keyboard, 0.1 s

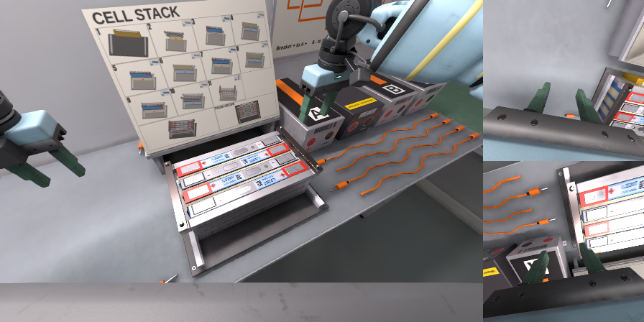R 193 271 392, 0 100 1, -91 0 -42, 60. L -358 280 199, 0 100 0, 91 0 42, 50. Base. Head 0 50. Camera 462, 0 77 64, 100 0 0

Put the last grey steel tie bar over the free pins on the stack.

R> d17 r6 w4
